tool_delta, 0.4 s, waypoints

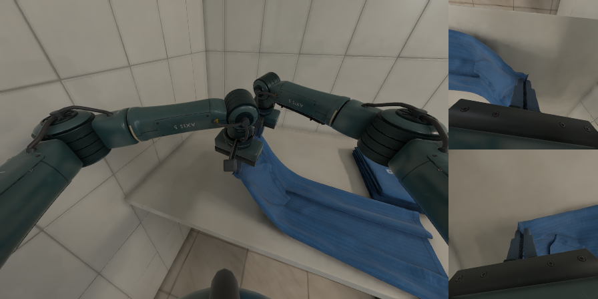R 134 321 546, 6 94 32, 88 10 -46, 5. L 37 324 351, 3 97 24, -88 -9 47, 3. Base. Head 0 36. Camera 1300, 0 59 81, 100 0 0

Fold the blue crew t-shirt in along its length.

R508493474503502501499 L494506474500500500501 B500500500 E501500
